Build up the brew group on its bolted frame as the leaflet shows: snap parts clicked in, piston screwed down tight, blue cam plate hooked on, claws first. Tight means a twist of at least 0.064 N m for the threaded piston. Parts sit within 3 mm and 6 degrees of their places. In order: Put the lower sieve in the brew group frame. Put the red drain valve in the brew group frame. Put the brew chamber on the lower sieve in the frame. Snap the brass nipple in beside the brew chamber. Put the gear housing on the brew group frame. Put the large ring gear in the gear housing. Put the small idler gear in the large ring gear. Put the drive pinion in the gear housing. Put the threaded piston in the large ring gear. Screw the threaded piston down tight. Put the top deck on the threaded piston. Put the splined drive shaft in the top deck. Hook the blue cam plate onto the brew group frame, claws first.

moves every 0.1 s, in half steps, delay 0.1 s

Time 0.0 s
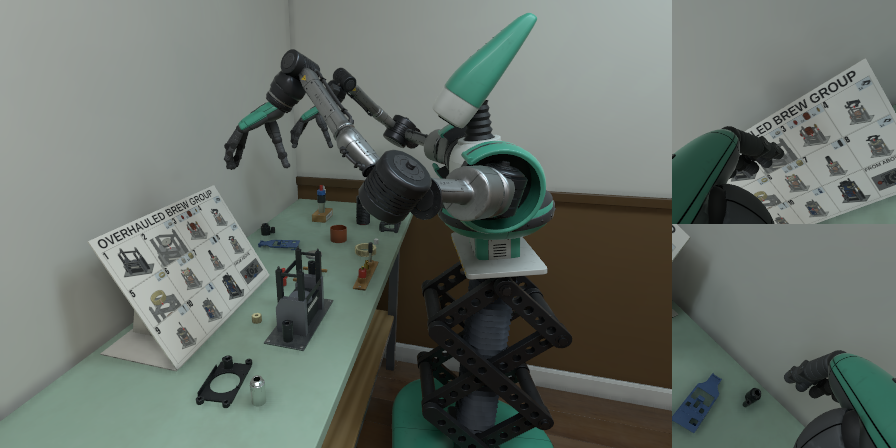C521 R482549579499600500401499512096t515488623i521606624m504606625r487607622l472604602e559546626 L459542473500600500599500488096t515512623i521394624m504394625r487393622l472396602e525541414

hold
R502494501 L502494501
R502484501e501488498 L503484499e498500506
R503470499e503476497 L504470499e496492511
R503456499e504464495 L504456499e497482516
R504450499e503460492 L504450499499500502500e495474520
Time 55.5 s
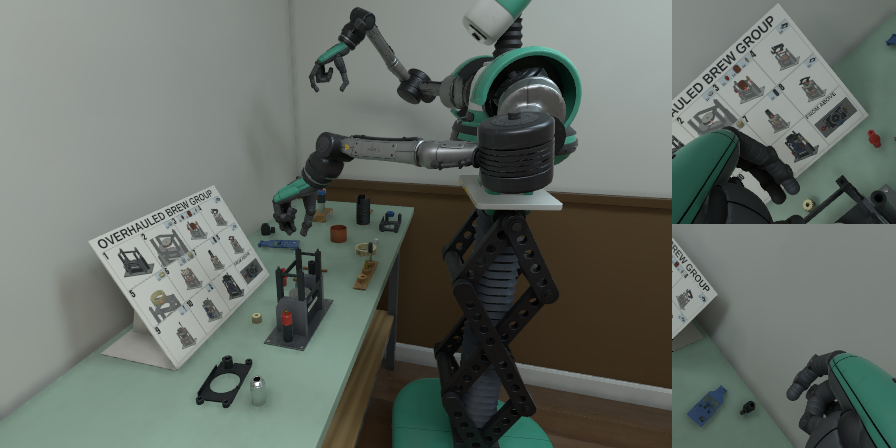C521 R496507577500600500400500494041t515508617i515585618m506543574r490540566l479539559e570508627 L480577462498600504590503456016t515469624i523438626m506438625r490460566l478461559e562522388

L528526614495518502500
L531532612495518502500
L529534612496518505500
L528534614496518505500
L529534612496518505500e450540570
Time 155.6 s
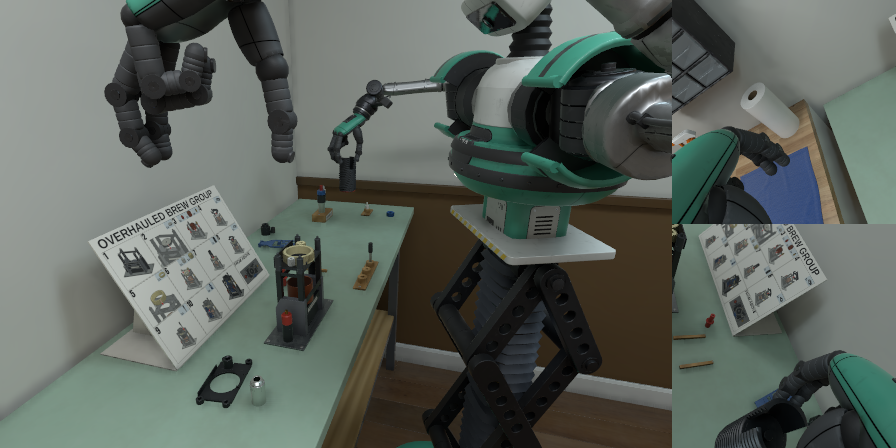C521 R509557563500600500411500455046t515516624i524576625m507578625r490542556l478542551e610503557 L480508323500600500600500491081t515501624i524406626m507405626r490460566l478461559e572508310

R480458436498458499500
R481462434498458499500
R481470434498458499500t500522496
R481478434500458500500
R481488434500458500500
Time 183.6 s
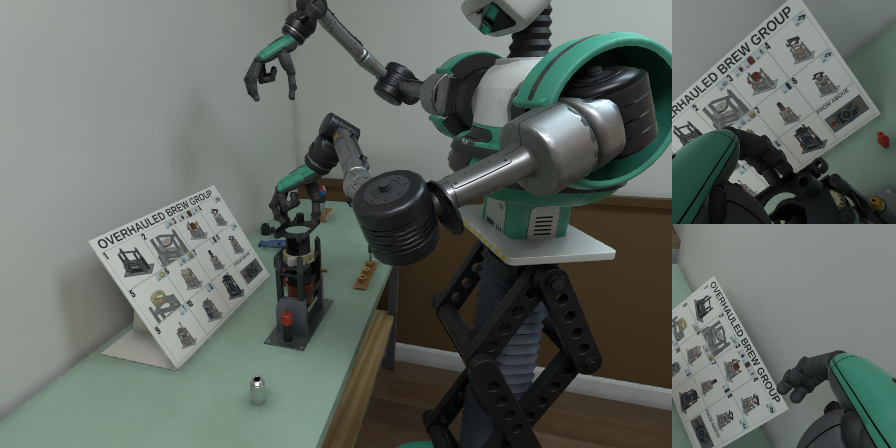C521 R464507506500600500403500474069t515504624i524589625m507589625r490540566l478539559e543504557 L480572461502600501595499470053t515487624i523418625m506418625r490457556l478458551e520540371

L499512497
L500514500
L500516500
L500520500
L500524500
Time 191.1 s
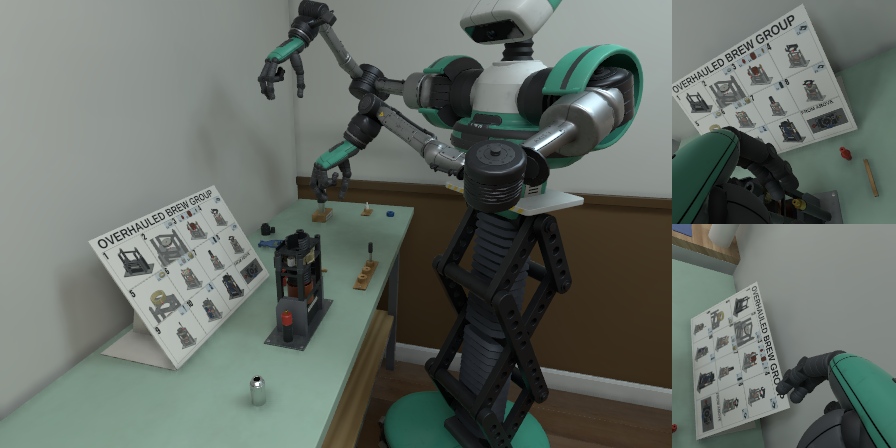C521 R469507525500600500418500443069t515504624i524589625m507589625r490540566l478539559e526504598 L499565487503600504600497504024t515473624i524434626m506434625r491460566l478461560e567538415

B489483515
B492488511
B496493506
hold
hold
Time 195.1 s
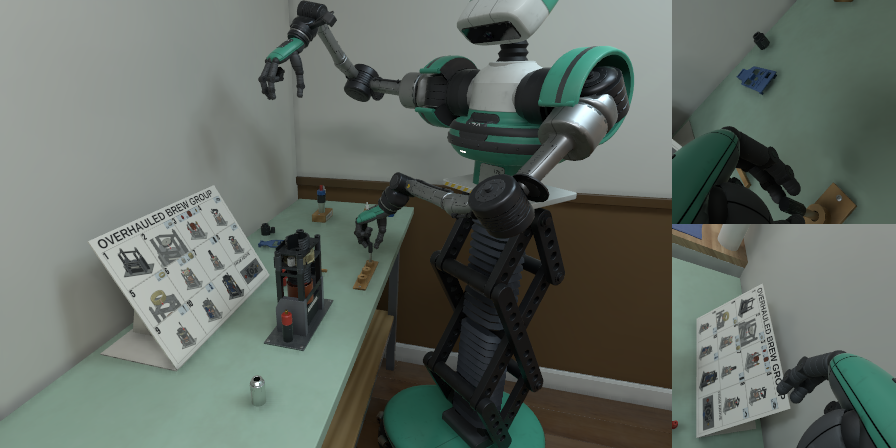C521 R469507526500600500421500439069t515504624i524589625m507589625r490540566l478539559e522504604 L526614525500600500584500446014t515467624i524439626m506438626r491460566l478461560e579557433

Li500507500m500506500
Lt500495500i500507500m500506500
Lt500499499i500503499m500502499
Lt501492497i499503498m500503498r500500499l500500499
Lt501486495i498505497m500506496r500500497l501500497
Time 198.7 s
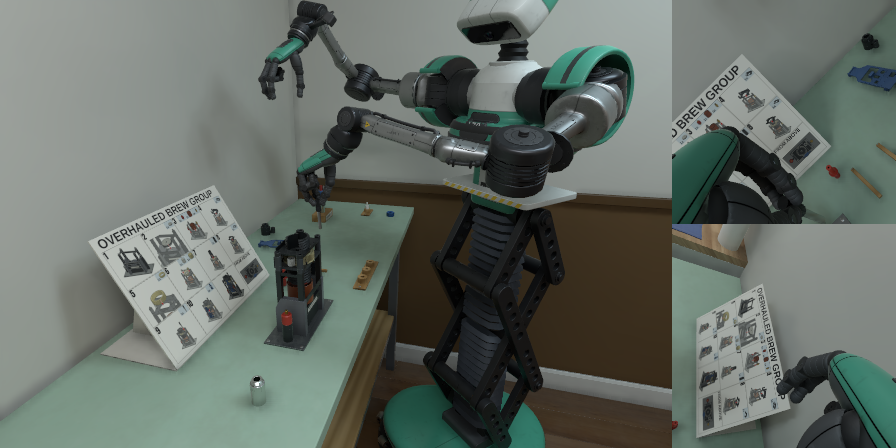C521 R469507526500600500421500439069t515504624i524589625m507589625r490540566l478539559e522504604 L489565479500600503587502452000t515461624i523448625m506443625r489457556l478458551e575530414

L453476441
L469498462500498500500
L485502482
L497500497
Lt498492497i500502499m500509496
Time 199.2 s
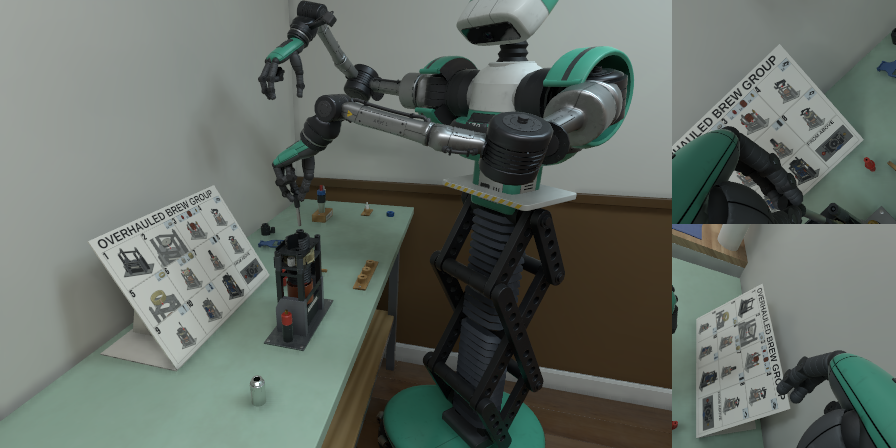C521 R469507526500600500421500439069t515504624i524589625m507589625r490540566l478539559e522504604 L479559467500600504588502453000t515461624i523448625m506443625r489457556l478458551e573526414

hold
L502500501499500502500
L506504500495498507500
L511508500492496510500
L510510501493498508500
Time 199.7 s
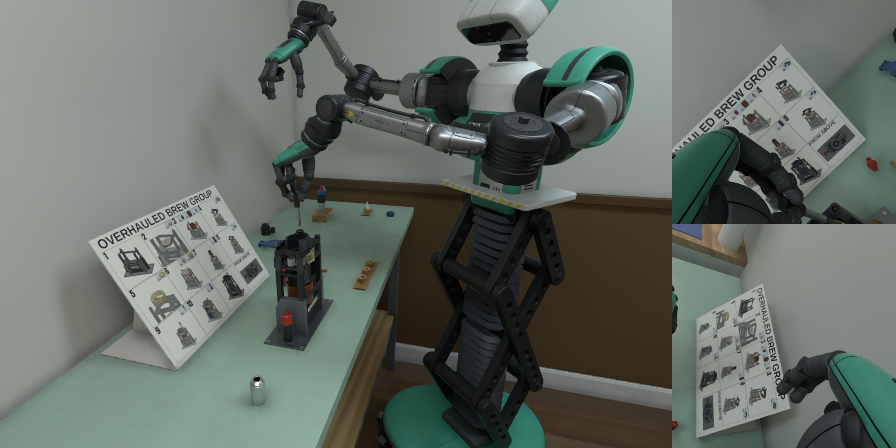C521 R469507526500600500421500439069t515504624i524589625m507589625r490540566l478539559e522504604 L479559467499600503588502453001t515461624i524448624m506443626r489457556l478458551e574526414

L506510500t499490496m500510495
L502514501
L500518500
L500522500t499489496
L500526500
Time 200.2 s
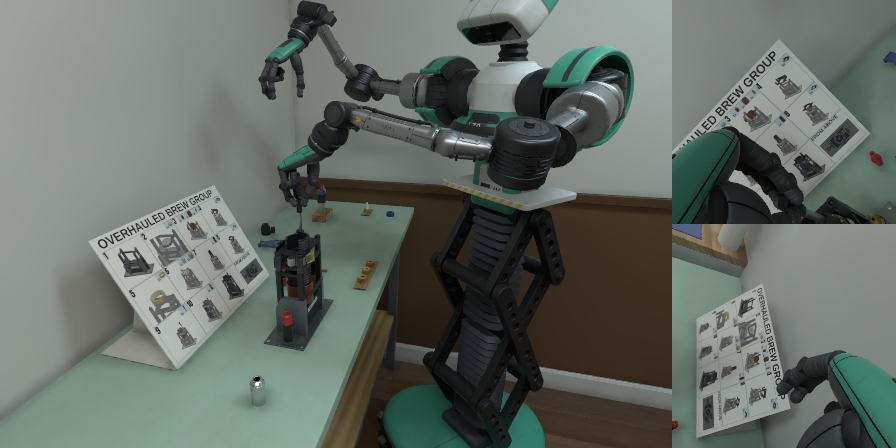C521 R469507526500600500421500439069t515504624i524589625m507589625r490540566l478539559e522504604 L481563467494600499589505454001t515461623i524448624m507443625r489457556l478458551e576528412

L500530500
L500532500t499488496m499511495
L502530501
L502528501
L500518500t500488495i499502499m499511494
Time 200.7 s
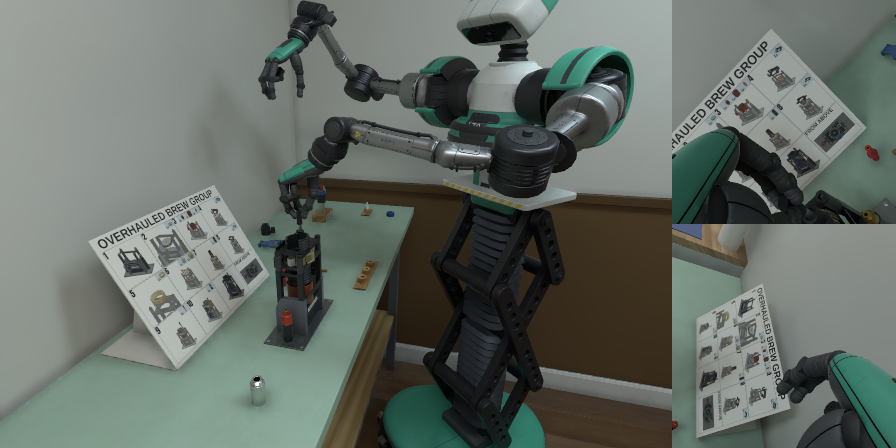C521 R469507526500600500421500439069t515504624i524589625m507589625r490540566l478539559e522504604 L480569467494600499589505454001t515461623i524448624m506443625r489457556l478458551e576531413

Lt500487495i499503499m499512494
hold
hold
Lt500494498i500501499m500506497
Lt500501500i500500499m501500500
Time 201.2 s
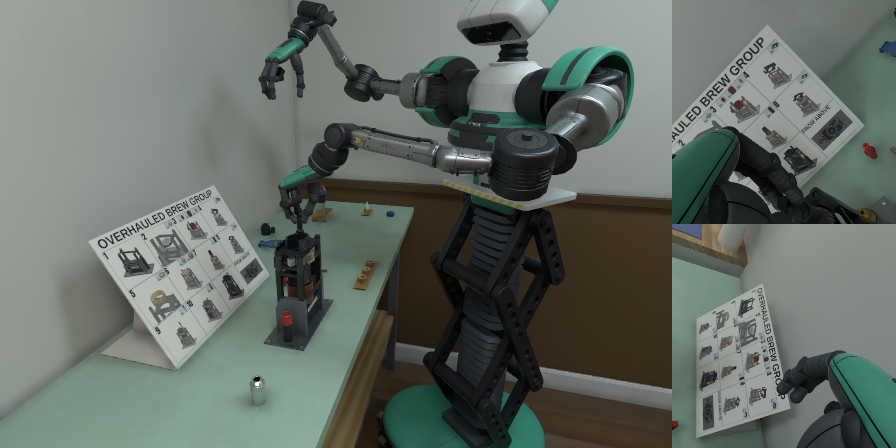C521 R469507526500600500421500439069t515504624i524589625m507589625r490540566l478539559e522504604 L480572467494600499589505454000t515461623i524448624m505443625r489457556l478458551e577532413

Li500499500m500499500
Lt500502500i500498500m500498500
Lt500502500i500497501m500498500
Lt500502500i500496500m500498500
Lt500506501i500490501m500494500r500501504l501502502
Lt500506501m500496500l500501502
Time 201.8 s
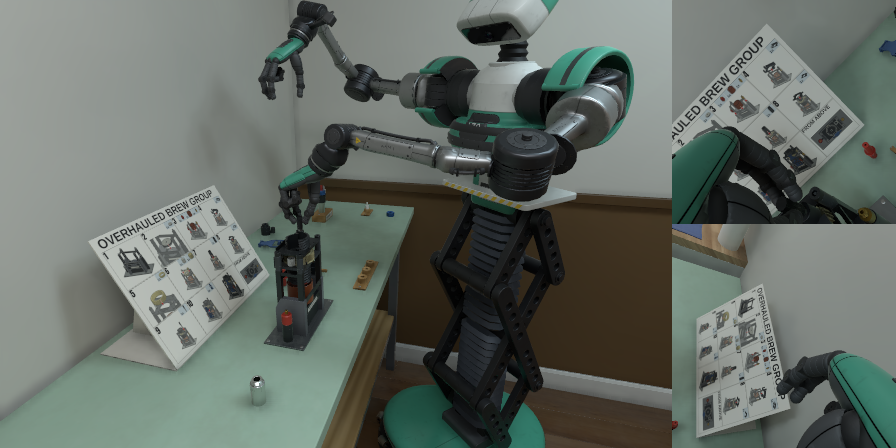C521 R469507526500600500421500439069t515504624i524589625m507589625r490540566l478539559e522504604 L480573467494600499589505454008t515464624i524444624m506439625r489457556l478458551e577532413

Lm501497500r500502507l500501504
Ll500501503
Li500499500r500500504l501502504
Lt500501500r500500502l501502503
Lr500500502l501501504
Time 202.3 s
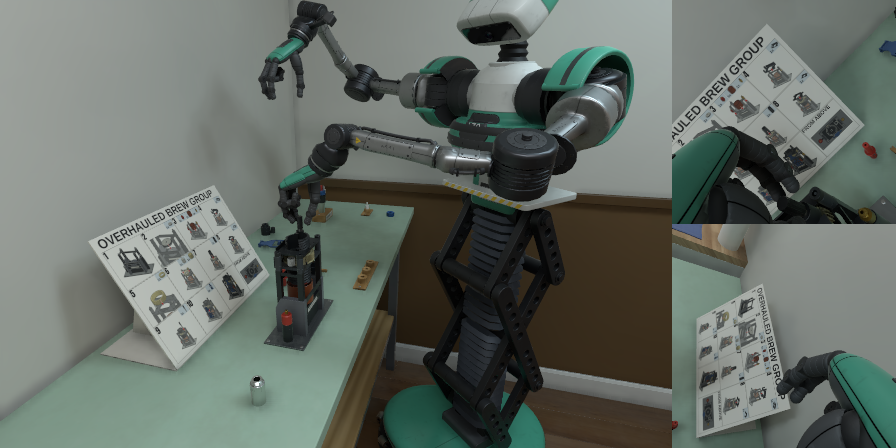C521 R469507526500600500421500439069t515504624i524589625m507589625r490540566l478539559e522504604 L480573467494600499589505454019t515470624i524436625m506436626r490459563l478461556e577532413

Ll501500502
Lr500500502
Ll500500501
hold
R499506502500498500500 L502494501l500500501
R497540516500492500500 L502470501
R491578531500484500500 L504444495500496500500
R489602543500480500500 L519434475500486500500e514468473
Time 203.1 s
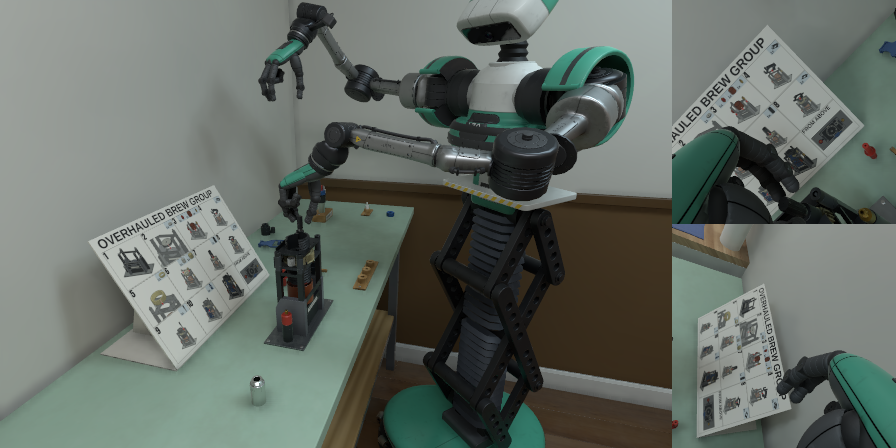C521 R468510527500600500422500437069t515504624i524589625m507589625r490540566l478539559e524505605 L481571467494600499589505454020t515470624i524436625m506436626r490459566l478461560e576531413

R489606545498478499500 L540444452501476498500e535472453
R490604541500478500500 L559462427501472498500e557482439
R491604539500478500500 L570482414501470496500e570494438
R489602537499478502500 L575492407501468496500e578496440
R488604540499480502500 L574496409501466496500e582498446
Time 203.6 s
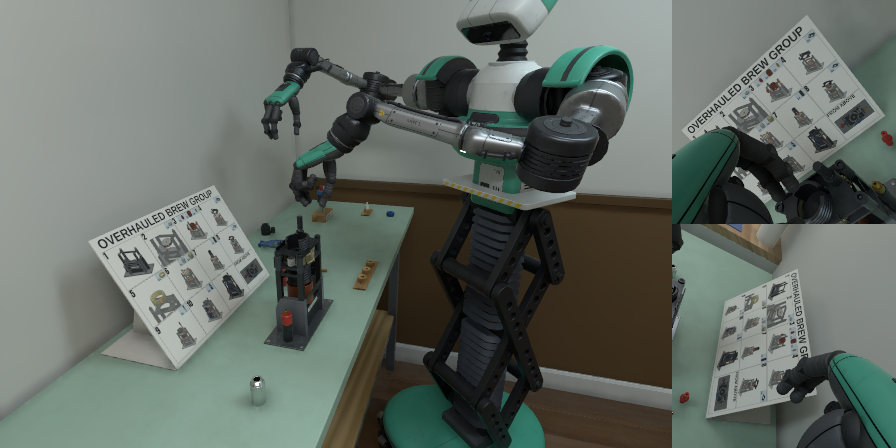C521 R465536537500600501435501424069t515504624i524589625m507589625r490540566l478539559e535509616 L491559454495600499596505472020t515470624i524436625m506436626r490459566l478461560e586526402

R487604542500480500500 L573494411501468496500e585494451
R487604542498480499500 L573492411501468496500e587488456
R488606540498478499500 L574494409502468494500
R488604540500478500500 L574496409502468494500
R490604541500478500500 L574496409501468496500
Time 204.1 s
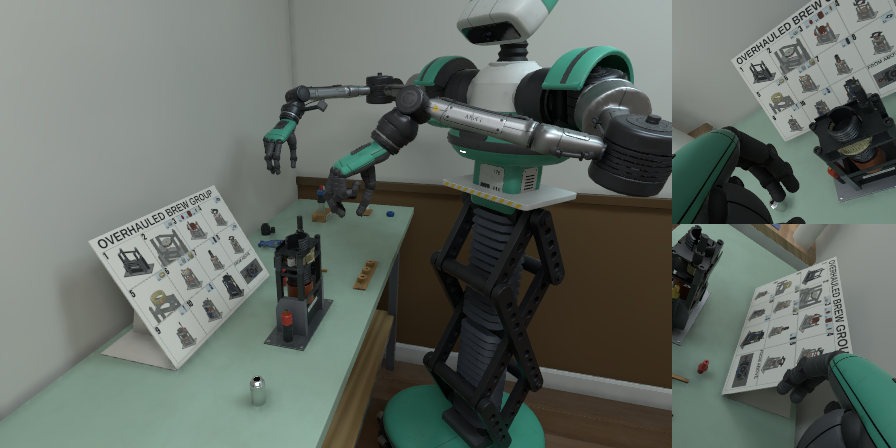C521 R462562547500600500450500413069t515504624i524589625m507589625r490540566l478539559e539510619 L510557432497600499600503500020t515470624i524436625m506436626r490459566l478461560e608524390

R488604540499478502500 L574494409501468496500
R488604540499478502500 L574494409501468496500
R488604540501478503500 L568494415501470496500
R489606543502478501500 L544496446501480496500
R488604540502478501500 L518498479
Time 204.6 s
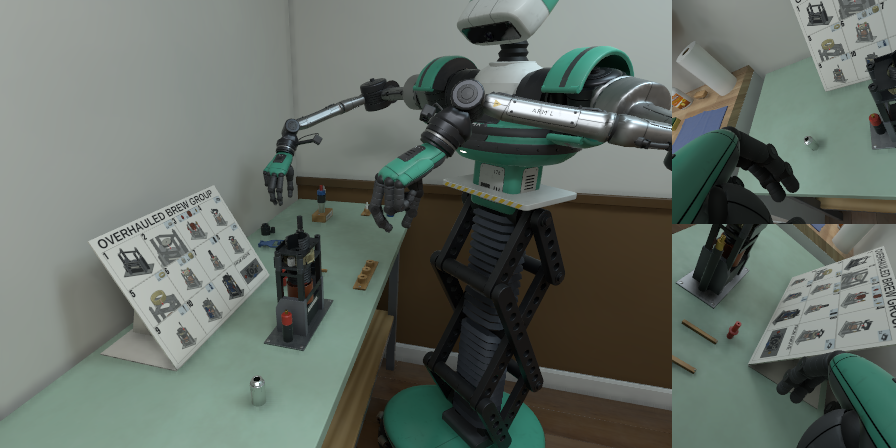C521 R459589557500600500468500405069t515504624i524589625m507589625r490540566l478539559e535515616 L529556410499600500596501527020t515470624i524436625m506436626r490459566l478461560e631520386

R486604540500480500500
R488602536500480500500e466544458
R491598531499484502500e466546457
R493586521501488503500
R500558513
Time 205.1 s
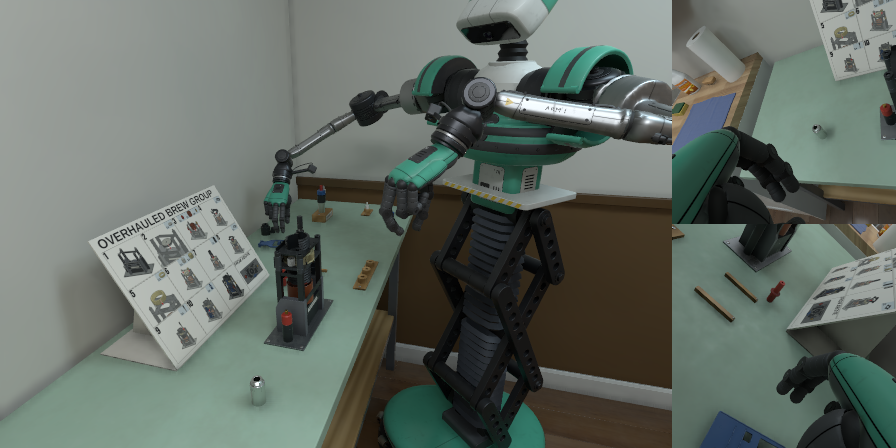C521 R456615566501600499484499401069t515504624i524589625m507589625r490540566l478539559e526525606 L531555408500600500595500530020t515470624i524436625m506436626r490459566l478461560e634519386

hold
R499500502
hold
hold
R496514505500498500500
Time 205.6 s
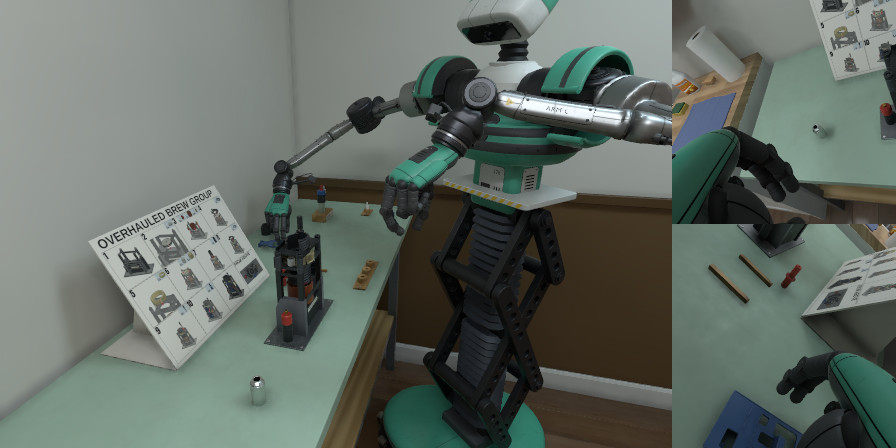C521 R456622568500600500487500401069t515504624i524589625m507589625r490540566l478539559e525530602 L531555408500600500595500530020t515470624i524436625m506436626r490459566l478461560e634519386

R492530510
R494538506
R497534503
R500522500
hold
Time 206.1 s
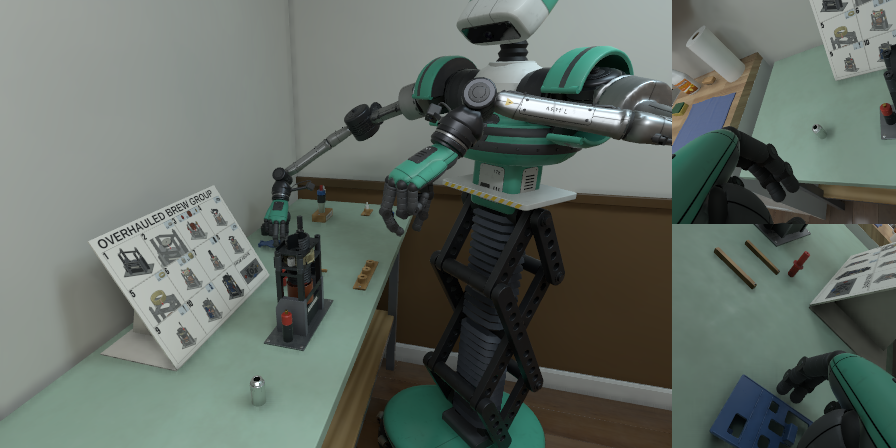C521 R454629569500600500488500401069t515504624i524589625m507589625r490540566l478539559e523535598 L531556408500600500595500530020t515470624i524436625m506436626r490459566l478461560e634519386

hold
Rt500503500i499497500m500497500
Rt500506500i499495500m500495500
R500500500i500495500
Rt500505500i500495500m500495500
Rt500505500i500495500m500495500
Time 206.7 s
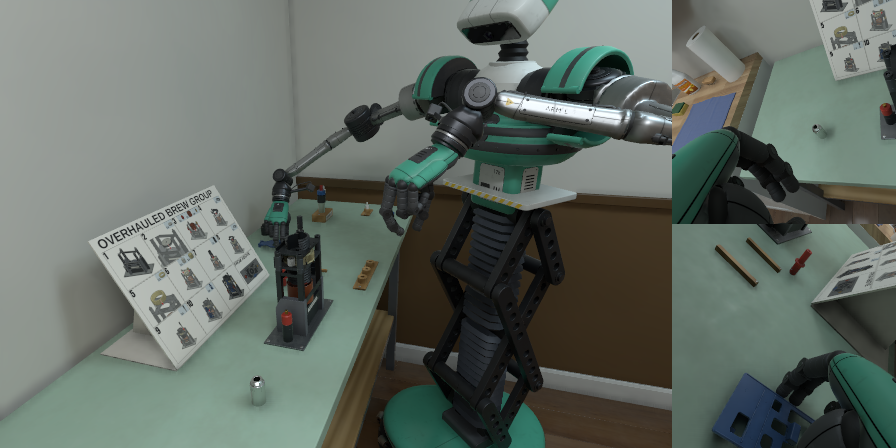C521 R454630569500600500488500401061t515509624i523585625m506585625r490540566l478539559e523536597 L531556408500600500595500530020t515470624i524436625m506436626r490459566l478461560e634519386

Ri500495500m500495500
Rt500499500i500499500m500495500
Rt501504500i500499500m500499500
Rt501512499i500496499m500497499r500500498l501500498
Rt501520498i499492499m500495499r500500497
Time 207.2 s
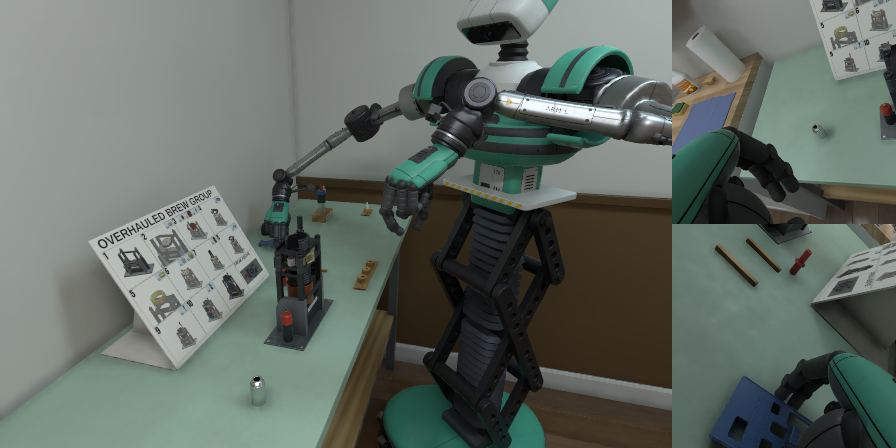C521 R454630569500600500488500401055t515510624i524581625m506581625r490540566l478539559e523536597 L531556408500600500595500530020t515470624i524436625m506436626r490459566l478461560e634519386

Rm500493499l501501497
Rt501518498i499490500m500491499r500500497
Ri499489499r500500497l501500498
Rm499490498l500500498
Rr500500497l500500498
hold
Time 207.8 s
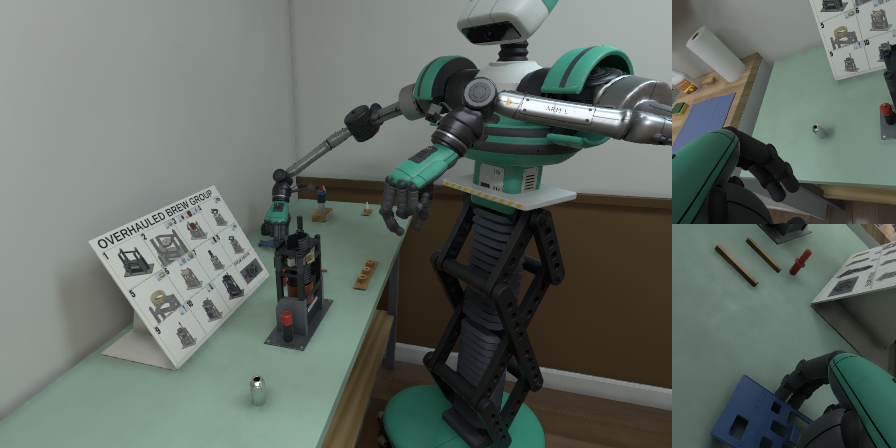C521 R454630569500600500488500401053t515513624i523580625m506581625r490540561l479540555e523536597 L531556408500600500595500530020t515470624i524436625m506436626r490459566l478461560e634519386

R505486493501500503500i500491499m500492498r500501497l500501498
R515462482501500509500
R530446464503502516500
R547446444504502525500r499501498l500501498
R558452431505502529500
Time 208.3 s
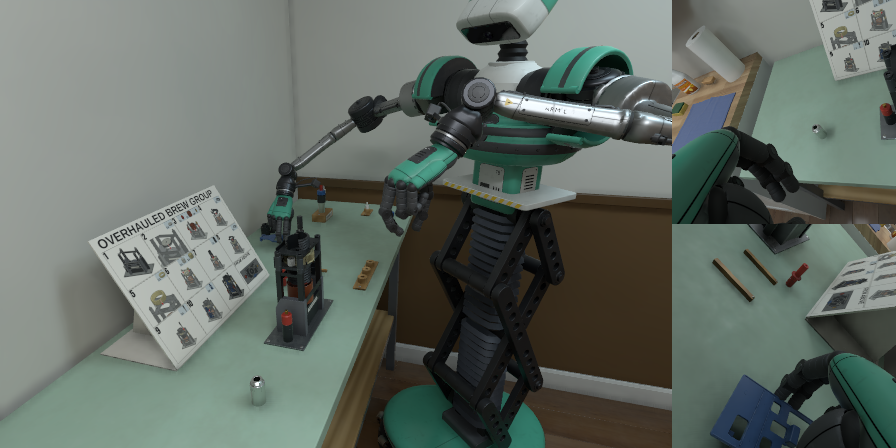C521 R457624566495600502487501401053t515513625i524580625m506581625r490541558l479541553e526529605 L531556408500600500595500530020t515470624i524436625m506436626r490459566l478461560e634519386

R559458427505502529500
R557462429503504528500r500502499
R547468438502502524500
R539474450502502520500
R533478459503500516500
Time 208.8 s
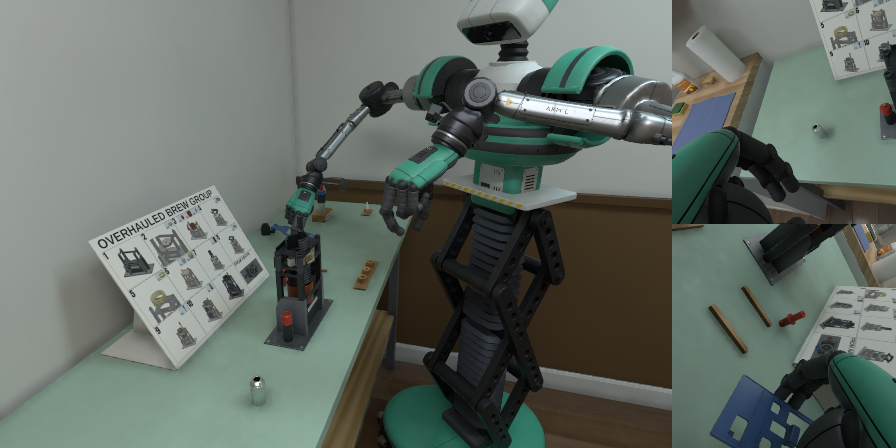C521 R470614550470595506484501401053t515513625i524580625m506581625r490543556l478542551e536518616 L531556408500600500595500530020t515470624i524436625m506436626r490459566l478461560e634519386

R533480461501500515500
R530480462503500516500
R533478459503502516500
R535476455504502518500
R535476455504502520500
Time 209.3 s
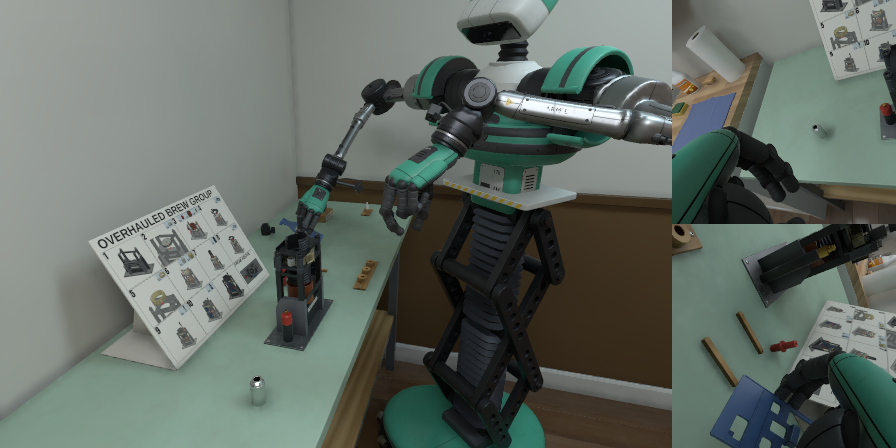C521 R478607539456589509483501401053t515513625i524580625m506581625r490543556l478542551e538516618 L531556408500600500595500530020t515470624i524436625m506436626r490459566l478461560e634519386

R539474448503502522500
R550466435505504529500
R562458420507504534500
R565454410506504538500
R566456409506502538500e454568444
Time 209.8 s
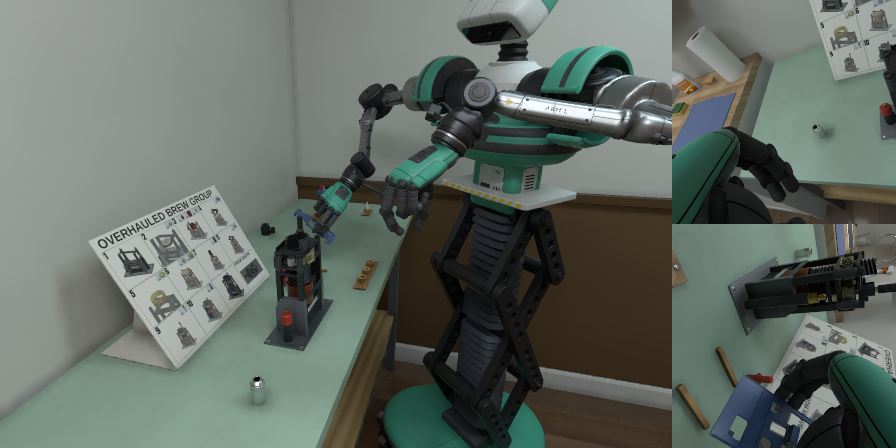C521 R490599523436576514480501402053t515513625i524580625m506581625r490543556l478542551e536520616 L531556408500600500595500530020t515470624i524436625m506436626r490459566l478461560e634519386

R566462407508504539500e446586424
R559470404509504541500e446600399
R550490399510504539500
R537506392510504539500
R524524388511506540500
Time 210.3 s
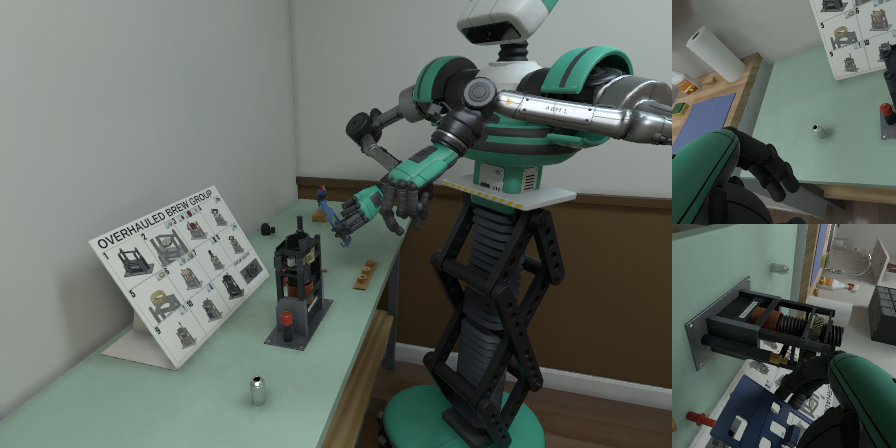C521 R504591499416550519477499403053t515513625i524580625m506581625r490543556l478542551e524542595 L531555408500600500595500530020t515470624i524436625m506436626r490459566l478461560e634519386

R510534385511504540500e503582351
R504540385512504538500e512562356
R497542387510502537500e523548362
R496544389510502537500e536540366
R491542391511502536500e545530372
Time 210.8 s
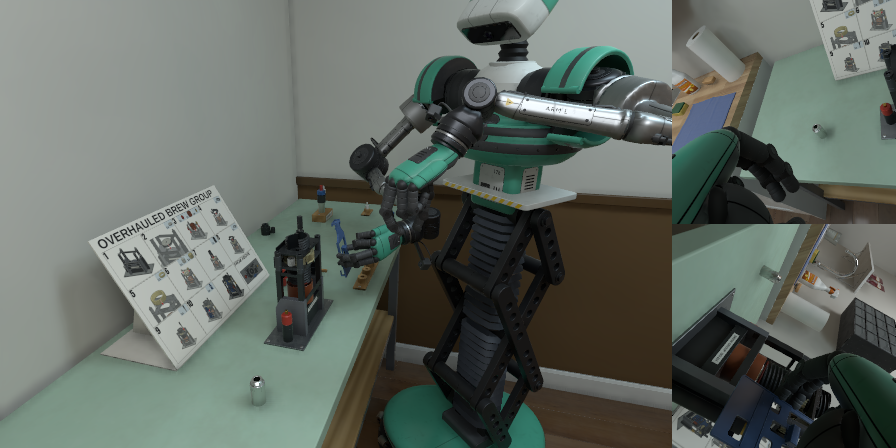C521 R506598474406520527473499404053t515513625i524580625m506581625r490543556l478542551e526561559 L531556408500600500595500530020t515470624i524436625m506436626r490459566l478461560e634519386

R484540399510502533500e552518381
R469536419509502529500e547508402
R449524459506500519500e521498446
R442514490
R458506506
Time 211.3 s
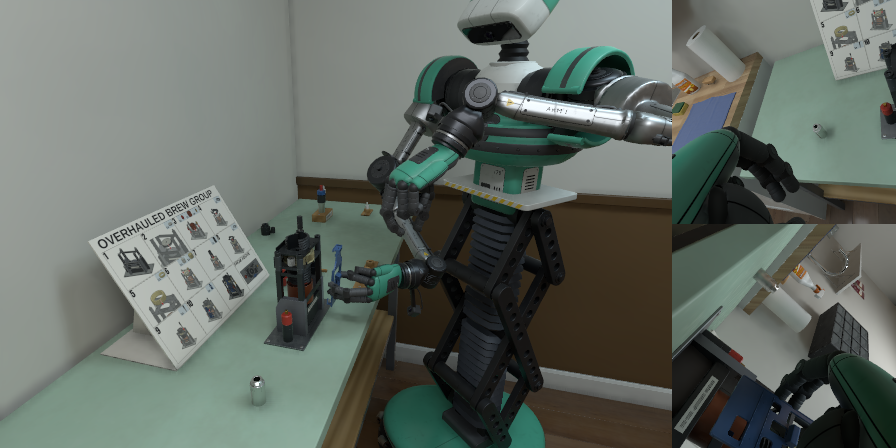C521 R501605452405492530470499405053t515513625i524580625m506581625r490543556l478542551e537566532 L531556408500600500595500530020t515470624i524436625m506436626r490459566l478461560e634519386

R481502506500498500500
R497502503500500500500
hold
hold
R494504504499498502500
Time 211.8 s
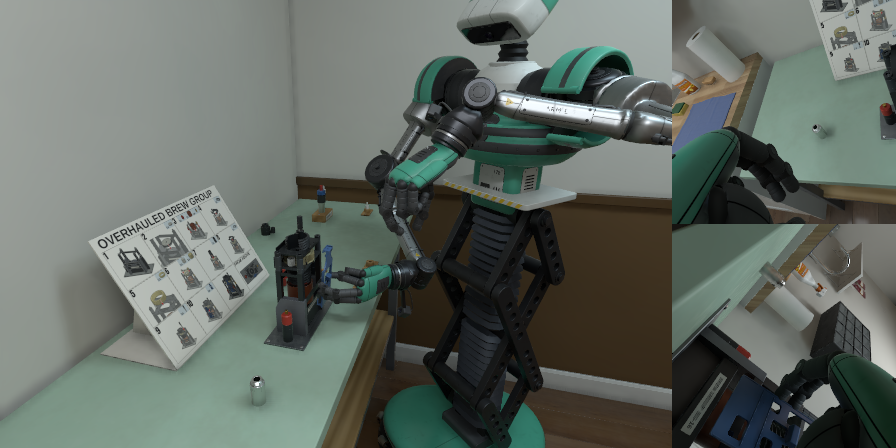C521 R496606453405491530470499405053t515513625i524580625m506581625r490543556l478542551e536565532 L531556408500600500595500530020t515470624i524436625m506436626r490459566l478461560e634519386

R486506510499498504500
R479504512
R478502507
R482500504
R488500504
